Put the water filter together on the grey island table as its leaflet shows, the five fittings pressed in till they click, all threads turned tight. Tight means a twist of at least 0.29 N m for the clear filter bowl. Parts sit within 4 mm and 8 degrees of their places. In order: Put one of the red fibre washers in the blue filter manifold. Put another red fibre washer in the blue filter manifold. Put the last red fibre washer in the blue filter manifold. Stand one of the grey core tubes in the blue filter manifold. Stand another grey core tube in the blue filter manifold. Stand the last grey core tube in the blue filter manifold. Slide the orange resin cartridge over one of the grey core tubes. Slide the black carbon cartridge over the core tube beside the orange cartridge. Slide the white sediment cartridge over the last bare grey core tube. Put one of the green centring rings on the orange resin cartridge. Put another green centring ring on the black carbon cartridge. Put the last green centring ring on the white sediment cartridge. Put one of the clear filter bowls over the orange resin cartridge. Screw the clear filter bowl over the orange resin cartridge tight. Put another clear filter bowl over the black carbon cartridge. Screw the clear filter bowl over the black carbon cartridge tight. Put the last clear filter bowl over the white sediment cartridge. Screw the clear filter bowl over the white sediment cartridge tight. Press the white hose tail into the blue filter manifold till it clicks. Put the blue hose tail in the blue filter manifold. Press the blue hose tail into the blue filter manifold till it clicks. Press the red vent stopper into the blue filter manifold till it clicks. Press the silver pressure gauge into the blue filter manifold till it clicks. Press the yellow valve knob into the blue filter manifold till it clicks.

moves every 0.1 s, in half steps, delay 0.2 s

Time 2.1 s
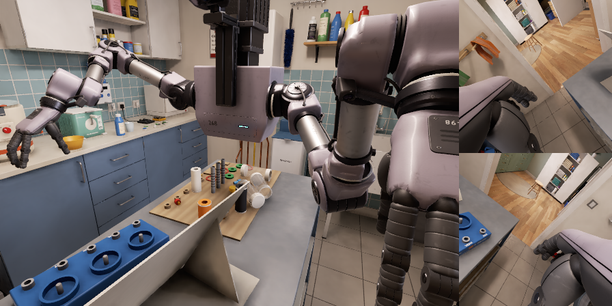C519 R368559409500600500456500410096t515488623i526605624m505606625r484606622l460602603e378485511 L538541296500600500544500590096t515512623i526395624m505394625r484394622l460398603e558558364

hold
R500496500 L500496500
R500484500e500484500 L500484500e500482500
R500466500e500466500 L500466500e500466500
R500452500e502452501 L500450500e498452499
R500448500e504450500 L500448500e497450497
R500450500e504452502 L500450500e496452498
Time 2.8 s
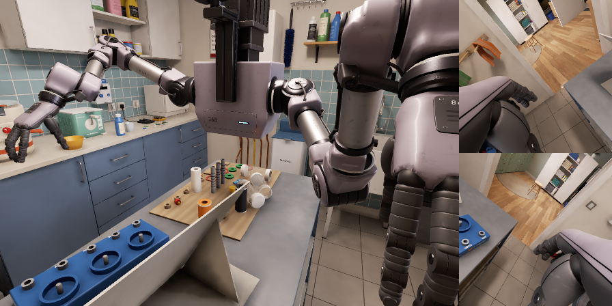C519 R368554409500600500456500410096t515488623i526605624m505606625r484606622l460602603e379482511 L538536296500600500544500590096t515512623i526395624m505394625r484394622l460398603e558554363

R500456500e500458500 L500458500e500458500
R500460500e500458500 L500460500e500460500
R500462500e500460500 L500460500e500460500
R500460500e500460500 L500460500e500460500
R500466500e496466500 L500468500e503464503
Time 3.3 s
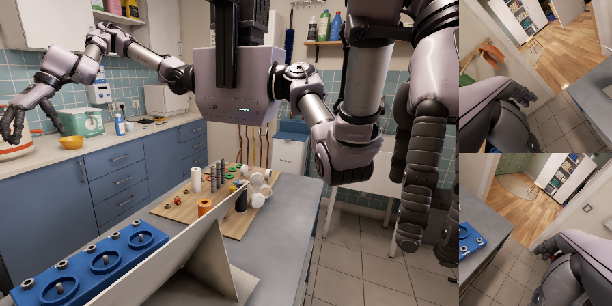C519 R368542409500600500456500410096t515488623i526605624m505606625r484606622l460602603e379469511 L538524296500600500544500590096t515512623i526395624m505394625r484394622l460398603e557542363

R500480500e494476499 L500480500e505476504
hold
hold
hold
hold
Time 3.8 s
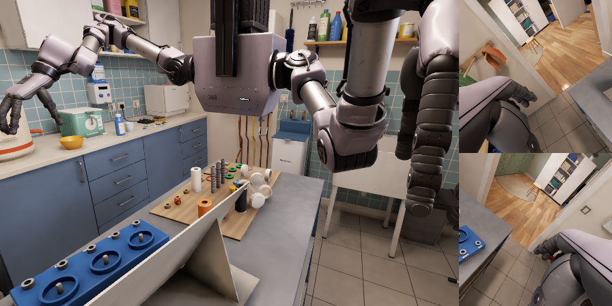C519 R368536409500600500456500410096t515488623i526605624m505606625r484606622l460602603e378462511 L538518296500600500544500590096t515512623i526395624m505394625r484394622l460398603e558535364

R500498500
B499499501
B496498504
B491496509
B486494514
B481492518
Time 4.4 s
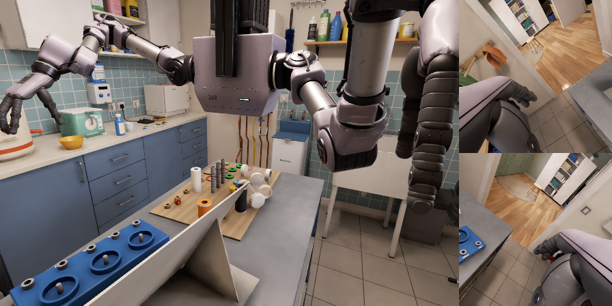C519 R368536409500600500456500410096t515488623i526605624m505606625r484606622l460602603e378462511 L540518298500600500543500590096t515512623i526395624m505394625r484394622l460398603e558535365

B477490522
B472488527
B469486531
B464484535
B461482538
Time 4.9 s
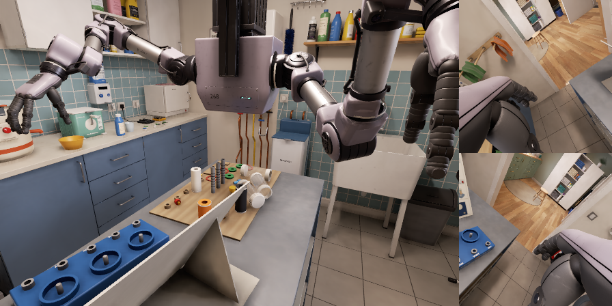C519 R375536411500600500464500407096t515488623i526605624m505606625r484606622l460602603e377462513 L554518313500600500536500593096t515512623i526395624m505394625r484394622l460398603e566535380

B457480543
B454478547
B451477549
B448475552
B445474555
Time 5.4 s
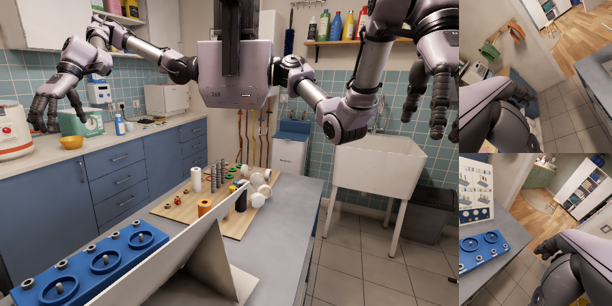C519 R386536416500600500478500402096t515488623i526605624m505606625r484606622l460602603e372462517 L578518347500600500521500598096t515512623i526395624m505394625r484394622l460398603e580535413

B441472558
B439471560
B437469563
B436468565
B435468566
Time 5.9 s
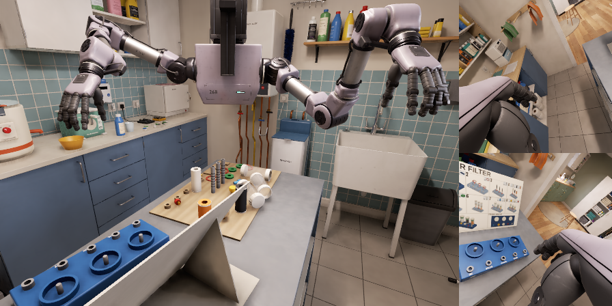C519 R400536425500600500499500400096t515488623i526605624m505606625r484606622l460602603e366462521 L602518398500600500501500600096t515512623i526395624m505394625r484394622l460398603e590535461

B434467566
B433467567
B431466569
B430465571
B430465570
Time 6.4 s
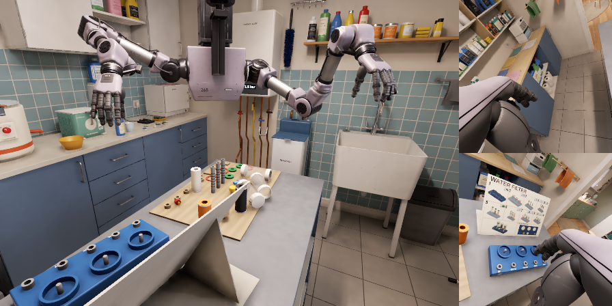C519 R413536439500600500524500403096t515488623i526605624m505606625r484606622l460602603e357462523 L616518461500600500476500597096t515512623i526395624m505394625r484394622l460398603e589535520

B431466569
B431466570
B432467568
B432467568
B434468566
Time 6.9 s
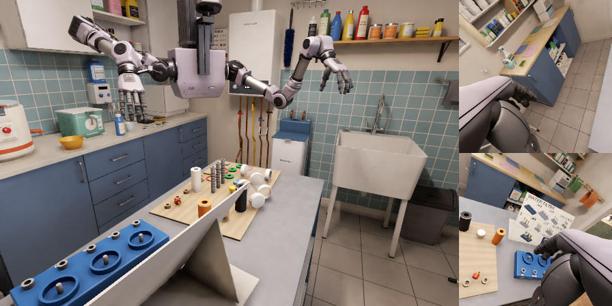C519 R423536457500600500548500412096t515488623i526605624m505606625r484606622l460602603e347462524 L613518530500600500452500588096t515512623i526395624m505394625r484394622l460398603e572535579

B435468565
B438469562
B441471559
B442472558
B445474555
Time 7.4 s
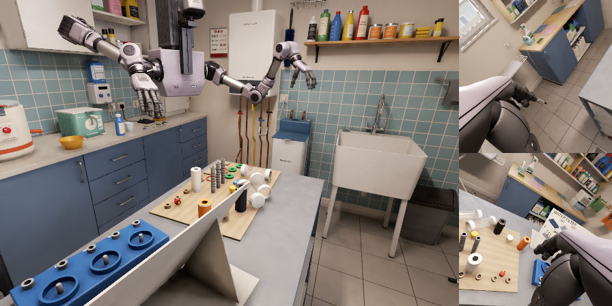C519 R427536475500600500567500426096t515488623i526605624m505606625r484606622l460602603e338462522 L595518591500600500433500574096t515512623i526395624m505394625r484394622l460398603e543535630

B448475552
B450476550
B455479545
B458481542
B461483538
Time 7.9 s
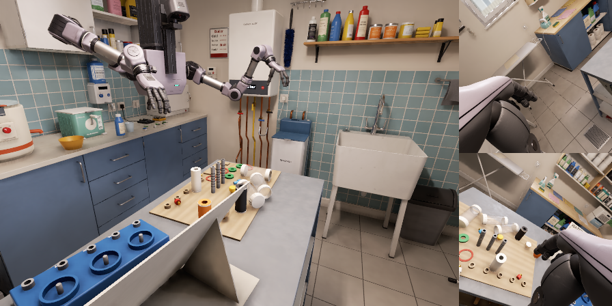C519 R428536490500600500580500440096t515488623i526605624m505606625r484606622l460602603e331462519 L570518636500600500420500560096t515512623i526395624m505394625r484394622l460398603e511535665

B465484535
B470486530
B473488527
B478490522
B482492518
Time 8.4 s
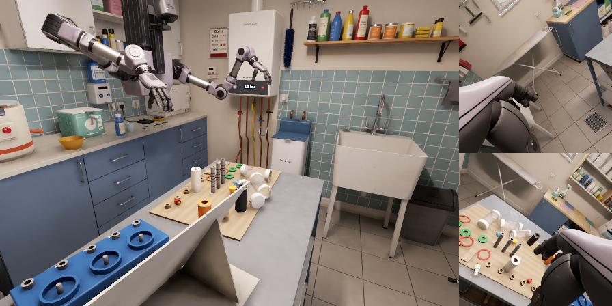C519 R427536500500600500587500451096t515488623i526605624m505606625r484606622l460602603e326462516 L549518664500600500413500549096t515512623i526395624m505394625r484394622l460398603e485535686

B486494513
B491497508
hold
hold
hold
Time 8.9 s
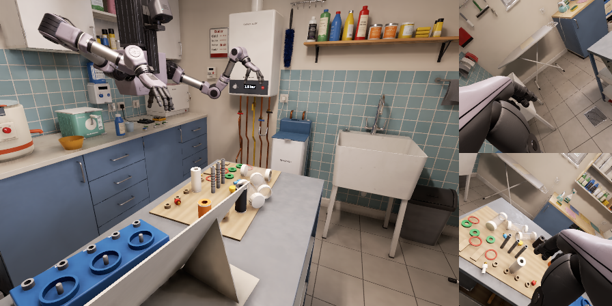C519 R426536504500600500590500455096t515488623i526605624m505606625r484606622l460602603e324462515 L539518674500600500410500544096t515512623i526395624m505394625r484394622l460398603e472535693

hold
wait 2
R500498496
R500494487499500497500
R499492479498502495500
R497490472497502492500
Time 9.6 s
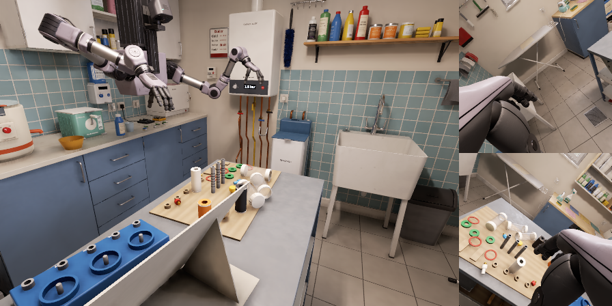C519 R426536503500600500589500455096t515488623i526605624m505606625r484606622l460602603e324462515 L540518674500600500410500544096t515512623i526395624m505394625r484394622l460398603e473535694

R496488465495504491500
R494486460495504491500
R494488455496504489500
R494490451496504489500
R491494447496506489500
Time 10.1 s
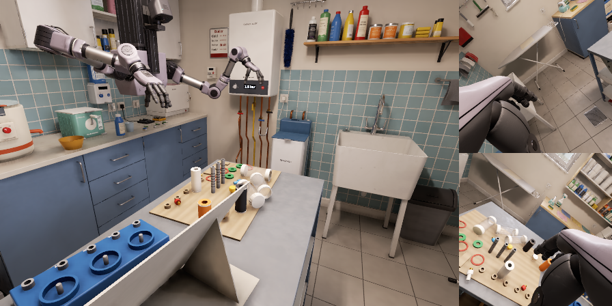C519 R425533495508600497588492453096t515488623i526605624m505606625r484606622l460602603e318473513 L540518674500600500410500544096t515512623i526395624m505394625r484394622l460398603e472535694

R490498445496506489500
R490506447498506490500
R492512450500504491500
R495520454502504490500e507616499
R499530460502504490500e520626505
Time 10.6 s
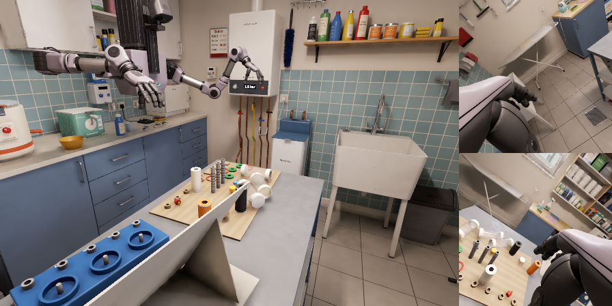C519 R423532481517598494584482449096t515488623i526605624m505606625r484606622l460602603e313494510 L540518674500600500410500544096t515512623i526395624m505394625r484394622l460398603e472535694

R508540468503502493500e532628508
R515546476507498494500
R529550489509496495500
R539556502509492495500
R552556517511488496500
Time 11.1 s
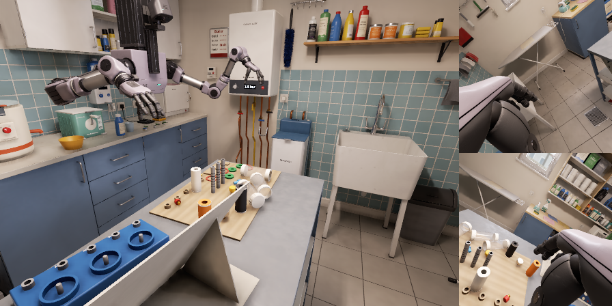C519 R425541472524597499583479448096t515488623i526605624m505606625r484606622l460602603e318524512 L540518674500600500410500544096t515512623i526395624m505394625r484394622l460398603e472535693

R563556527510486498500
R575554542512486499500
R583548549512486499500
R585540555511486501500
R586534557512490503500
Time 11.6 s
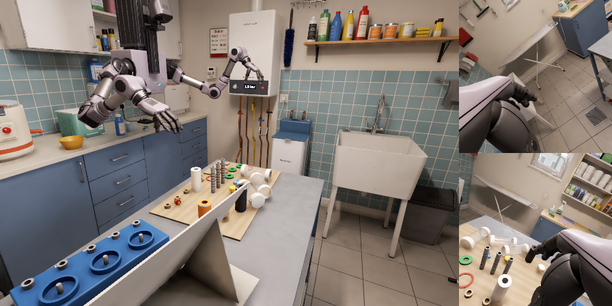C519 R441556479526596512588482455096t515488623i526605624m505606625r484606622l460602603e342550520 L540518674500600500410500544096t515512623i526395624m505394625r484394622l460398603e472535693

R586530562512494508500
R583524563510498511500
R577518567509500513500
R572510569509502513500
R568504571508502515500
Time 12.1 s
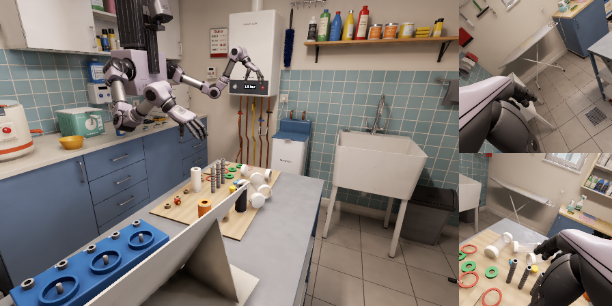C519 R463564496519595524591491460096t515488623i526605624m505606625r484606622l460602603e372560535 L540518674500600500410500544096t515512623i526395624m505394625r484394622l460398603e472535693

R559498572506502516500
R554494574506500516500
R546492568505500513500
R539488562503498512500
R531488556501498512500
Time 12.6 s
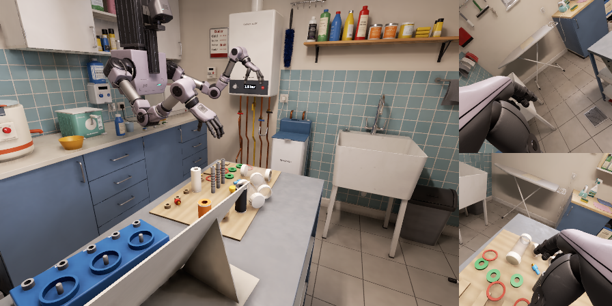C519 R479564515507595530591507459096t515488623i526605624m505606625r484606622l460602603e396557551 L540518674500600500410500544096t515512623i526395624m505394625r484394622l460398603e472535694

R526488548500498509500
R518490537501500507500
R512492526
R508496515501500503500
hold
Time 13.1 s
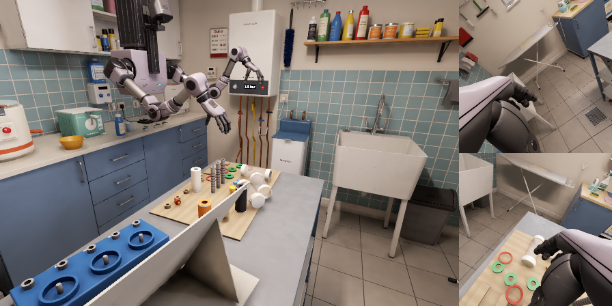C519 R486561527499595532590515459096t515488623i526605624m505606625r484606622l460602603e407552562 L540518674500600500410500544096t515512623i526395624m505394625r484394622l460398603e472535694

hold
R498500499
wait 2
Rm500493500r500499500
Rm500467494r502480500l502492504
Rm500444473r504448487l508464505
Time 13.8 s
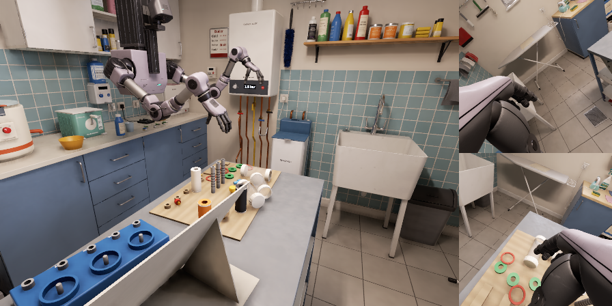C519 R486561528498595532590516460096t515488623i526605624m505606625r484606622l460602603e408551563 L540518674500600500410500544096t515512623i526395624m505394625r484394622l460398603e472535694

Ri500499500m500449457r505438457l512440485
Rm500472460r503458448l510447458
Rr501485462l505473455
Rm500497492r500499483l501495473
Rm500499495l500501490
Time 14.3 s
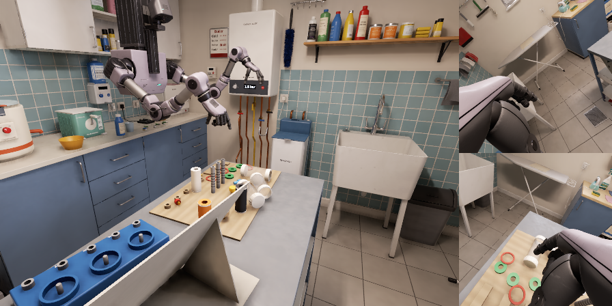C519 R486561528498595532590516460072t515488623i526604625m505545582r489540576l473538578e408551563 L540518674500600500410500544096t515512623i526395624m505394625r484394622l460398603e472535694

Rt500501500i499494501m500500496r500500497l500501495
R500494500t500505501i499491501
R500486500t500508501i499489501l500500499
R500474500t500510501i499489499
R499468497t500511501i499489494
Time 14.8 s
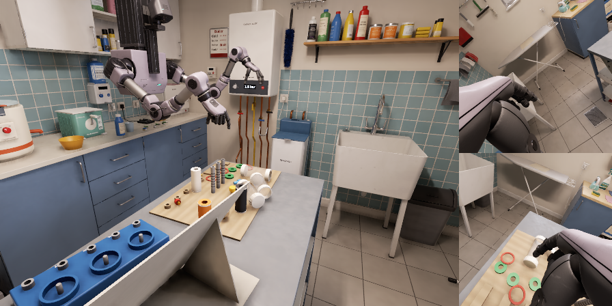C519 R486560528498595532590516460065t515491624i525597626m505544574r489540566l473538559e408551563 L540518674500600500410500544096t515512623i526395624m505394625r484394622l460398603e472535694

R494470489497498501500t500510496i499489489
R490478478495498502500t500511491i499491486
R486490469493500501500t500511487i499491490
R483496466492500503500t500510487i499491495
R485500471t500510492i499490499
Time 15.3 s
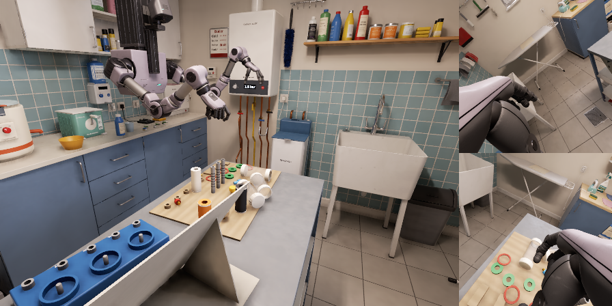C519 R485554525497596529590515460038t515509619i524579612m505544574r489540566l473538560e409548561 L540518674500600500410500544096t515512623i526395624m505394625r484394622l460398603e472535694

R490500480495500502500t500510496i499490499
R495500491t500510499i499495500
Rt500510500i499495500
Rt500506500i500499500
Rt500502498i499493497m500500499r500500498l500500499
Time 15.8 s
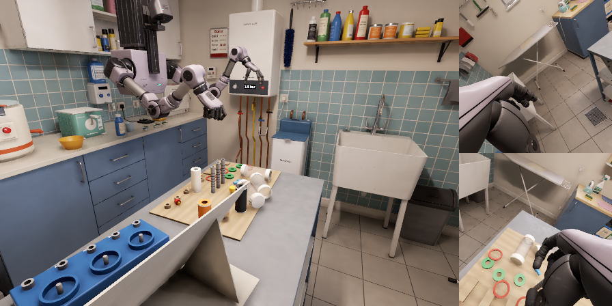C519 R482554520496597525590515459016t515524608i523566610m505544574r489540566l473538560e408547557 L540518674500600500410500544096t515512623i526395624m505394625r484394622l460398603e472535694

Rt500495500i500498500m500499500r500501500l500500499
Rt500498500m500500501l500499500
Rt500502501i500501501m500500501r500500501l500500501 B500506500
B500519501
Rt500502499i500498499 B499534501
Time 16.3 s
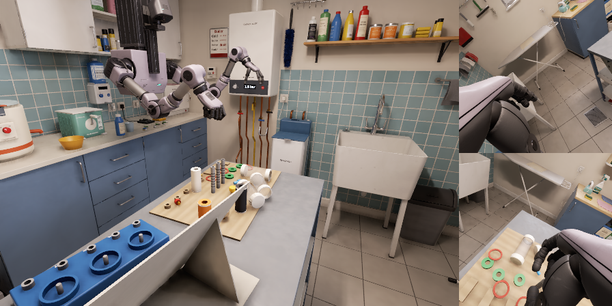C519 R482554519496597525590515459012t515526608i522562610m505543575r489541566l473537559e408547557 L540518674500600500410500544096t515512623i526395624m505394625r484394622l460398603e472535694

Rt501510496i499490495m500500497r500500498l500500498 B498543501
Rt500502500i500500501m500500499r500500499l500500499 B498543501
Rt501505499i500498499m500500499 B499531501
Rt499497502i500506503m500500501r500500501l500500501 B500513501
Rm500500501
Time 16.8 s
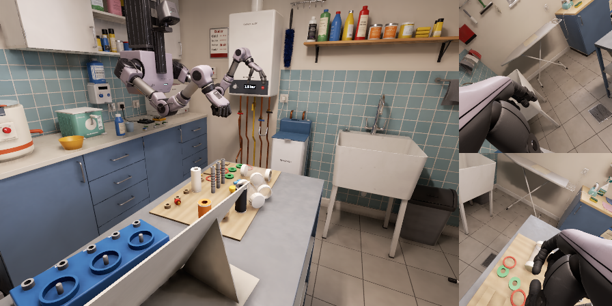C519 R490554537496597525590515460002t516534607i522557608m505543573r489540565l473538559e415547572 L547518691500600500410500544096t515512623i526395624m505394625r484394622l460398603e479535709

hold
hold
hold
hold
R499512497
R498528495
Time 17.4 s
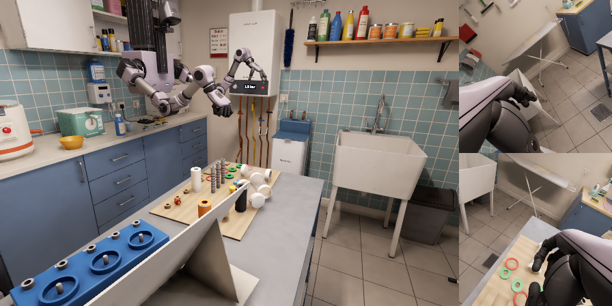C519 R491554538496597525590515460006t515531608i522562610m505543574r489540566l473538560e417547575 L548518692500600500410500544096t515512623i526395624m505394625r484394622l460398603e480535712

R493556490497500501500
R492578485
R491596482496500500500
R491604482496502500500
R489610482496502500500
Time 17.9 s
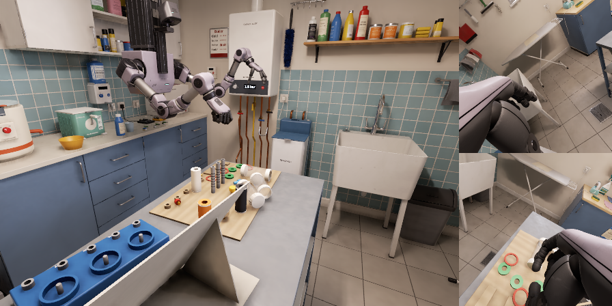C519 R490564536495597524590515460006t515531608i522562610m505543574r489540566l473538560e413552576 L548518692500600500410500544096t515512623i526395624m505394625r484394622l460398603e480535712

R490608480496500500500
R491610481496500500500
R492610485496502500500
R493598490
R496586494
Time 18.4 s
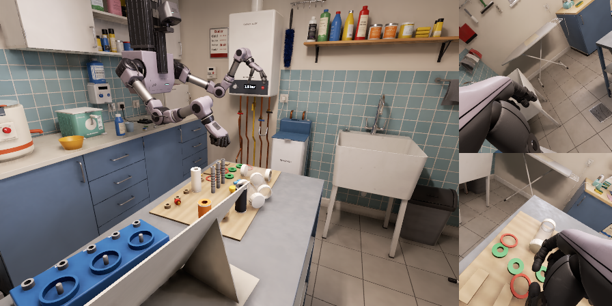C519 R487593531494598521590514459007t515531608i522562610m505543574r489540566l473538560e405561577 L548518692500600500410500544096t515512623i526395624m505394625r484394622l460398603e480535712

R499566497498500499500
R500544500
R502518501
hold
hold
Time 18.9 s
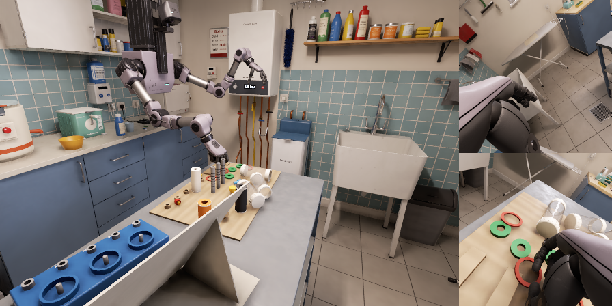C519 R486613529494598519590513458007t515531608i522562610m505543574r489540566l473538560e403563578 L548518693500600500410500544096t515512623i526395624m505394625r484394622l460398603e480535712

R500500500
hold
R500502500499500502500
R500506500
R500508500497500501500
R500510500
R500512500497500501500
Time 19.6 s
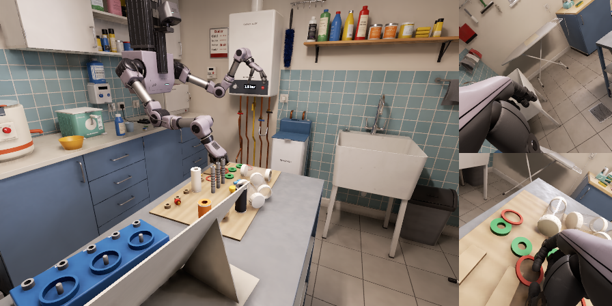C519 R486614529494598519590514458007t515531608i522562610m505543574r489540566l473538560e403563578 L548518692500600500410500544096t515512623i526395624m505394625r484394622l460398603e480535712

R500512500497500501500
R500510500496500500500
R498510499
R498510499497500501500
R500510500
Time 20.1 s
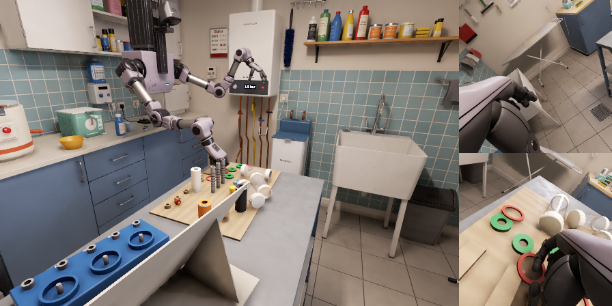C519 R486617529493598516590513458007t515531608i522562610m505543574r489540566l473538560e403563579 L548518692500600500410500544096t515512623i526395624m505394625r484394622l460398603e480535712

R502512501
R500512500
R500508500
R500506500
R500504500
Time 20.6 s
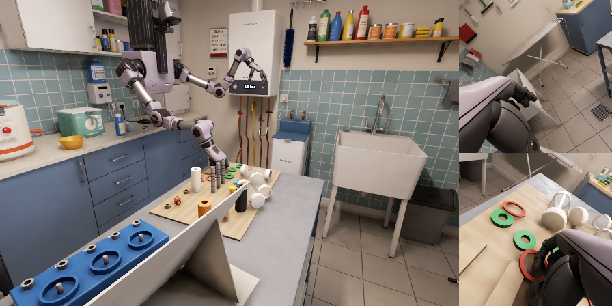C519 R486620529493599515590513457007t515531608i522562610m505543574r489540566l473538560e403563579 L548518692500600500410500544096t515512623i526395624m505394625r484394622l460398603e480535712

R500504500
hold
R500502500
R500502500
hold
